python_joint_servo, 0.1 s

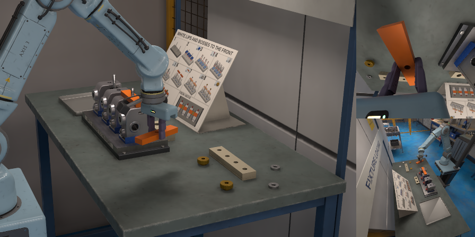R joints -9 25 -9 112 -8 50 -38, 518 18 124, 1 0 -100, -36 93 0, 30. Torso joints 521. Base. Camera -62 -1403 707, 40 86 -33, 91 -42 0
arm.servo_j([-0.163, 0.439, -0.159, 1.948, -0.135, 0.878, -0.655])
arm.gripper.move(0.030)
torso.move(0.521)
base.move(0.000, 0.000, 0.000)

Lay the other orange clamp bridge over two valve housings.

arm.servo_j([-0.225, 0.415, -0.117, 1.891, -0.197, 0.971, -0.694])
arm.gripper.move(0.000)
